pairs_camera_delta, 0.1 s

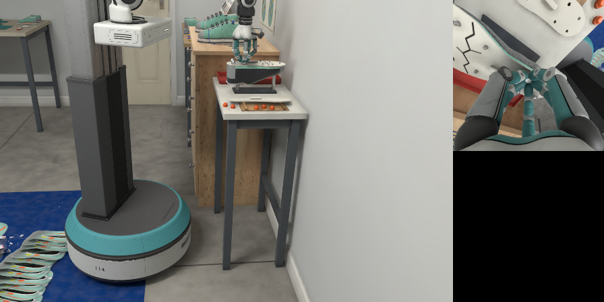R 75 -410 1795, -4 90 43, -98 -12 17, 12, tips 0 -14 146, 13 -5 145, 8 11 145, -8 12 146, -13 -4 145. Camera 1379, 3 -90 -43

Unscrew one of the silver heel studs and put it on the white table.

position x=+1 y=-1 z=+0 rotation rx=-0.9 ry=+23.0 rz=+11.1 grip=+4 thumb thumb_x=+0 thumb_y=-2 thumb_z=+0 index index_x=+1 index_y=+0 index_z=+0 middle middle_x=+2 middle_y=+2 middle_z=+1 ring ring_x=-1 ring_y=+2 ring_z=+0 little little_x=-1 little_y=-1 little_z=+0
